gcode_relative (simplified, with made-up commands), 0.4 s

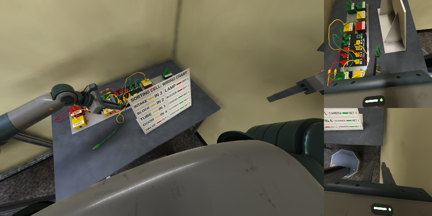R 227 -582 1147, 25 2 -97, 8 -100 0, 28. L 533 113 973, 15 -54 -83, -97 -26 0, 13. Base. Head -19 58. Camera 117 -23 1525, 49 -17 -85, -33 -95 0

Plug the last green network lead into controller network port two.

T1 G91 G1 X0.4 Y-0.5 Z-0.3
T2 G91 G1 X53.9 Y-47.7 Z-1.0 A-0.7 B0.1 C-1.4 S6.9
